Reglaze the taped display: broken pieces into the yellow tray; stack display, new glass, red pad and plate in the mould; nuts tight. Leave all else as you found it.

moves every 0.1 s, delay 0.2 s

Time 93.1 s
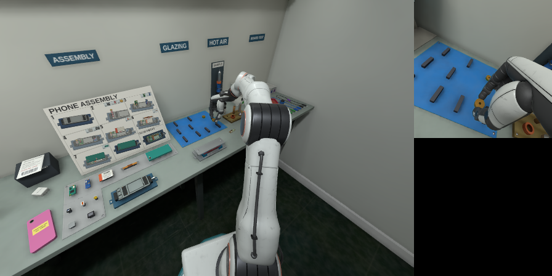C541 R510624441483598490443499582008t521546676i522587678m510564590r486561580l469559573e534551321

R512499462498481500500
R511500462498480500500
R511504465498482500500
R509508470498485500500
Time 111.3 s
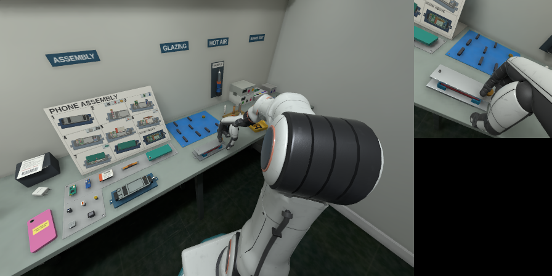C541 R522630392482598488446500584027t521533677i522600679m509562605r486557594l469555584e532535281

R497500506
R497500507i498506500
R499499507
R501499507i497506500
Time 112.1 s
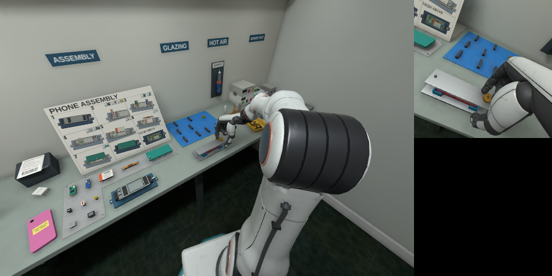C541 R520630397482598488446500584031t521533677i520608679m509562605r486557594l469555584e533535284

R505499505i500495499
R505499504i500493499
R505499504i500492499
R504499504i500492499
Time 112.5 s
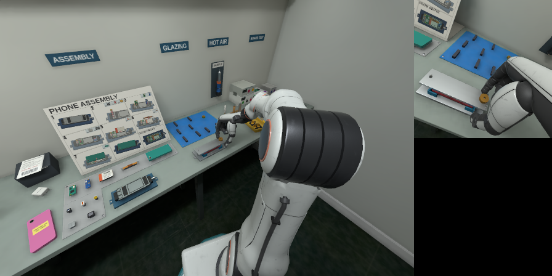C541 R521631399482598488446500584031t521533677i520608679m509562605r486557594l469555584e533536287

R502499505i501491499
R500499505i501491499
R498499505i501492499
R498499504
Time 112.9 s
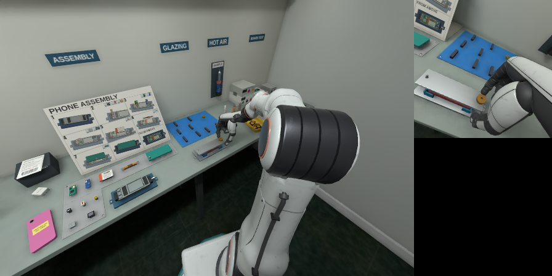C541 R521631401482598488446500584028t521533677i521603678m509561605r486557594l469555584e534536289

R498500503
hold
Ri500502501
Ri500503501
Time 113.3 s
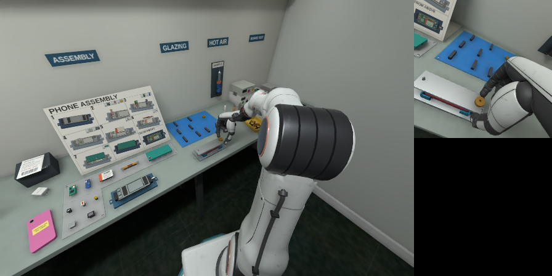C541 R521631403482598488446500584025t521533677i522597677m509561605r486557594l469555584e534537290

Rt500501500i500501501
Rt500506500i500495500
R499500501
R498501502t500506500i500494500
R498502502t500501500i500499500
R498501502t501509498i501491498m500500498r500500498l501500499
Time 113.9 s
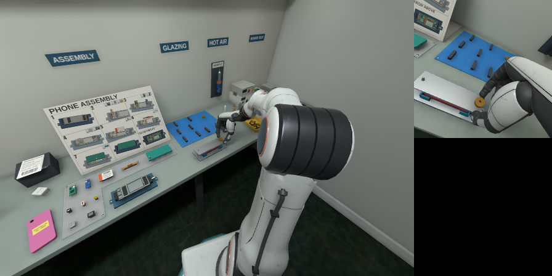C541 R520631403482598489446500584019t521538677i522595678m509561605r486557594l469555584e534537290

R498501502t500503500i500498500m499500500r500500499l501500500
Rt500507498i500493498m500500499r500500499l501500499
Rt500511497i501489497m500500496r500500496l500501497
Ri501489497l501501496
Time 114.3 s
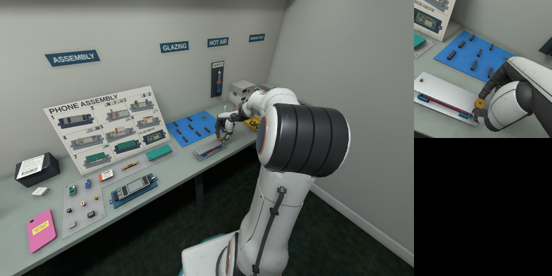C541 R519632404482598488446500584011t522543676i523589677m509561604r486557593l470555584e534537291

Rt501513497i502489497m500500495r500500496
Rt501515496i502487496m500500495r500500496l501501497
Rt501516496i502486496r500501496l500501497
Rt502518495i502485496m500501496l500501497
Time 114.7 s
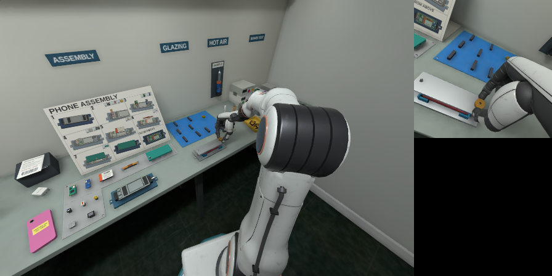C541 R519632404482598488446500584009t522544676i523586677m509562599r486557589l470556580e534537292

Rt502519494i502484495r500501497
Rt501521494i502482494m500501498r499502498
R500499499501503500500
R500499499501506499500t502523493i503480493m500500499r499502498l500501499
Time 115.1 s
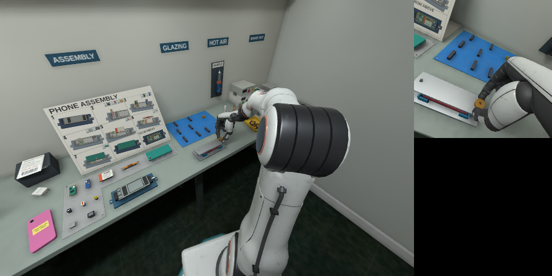C541 R519632404482598488446500584009t522544676i523586677m509563595r486558585l470558576e534537292

R500500499501509499500
R501500499500513500500t504525492i504479493m500500498l500500498
R501499499500515501500i504478492r500500499
R500500498501516500500t505526492i504477492r500500499l501500499
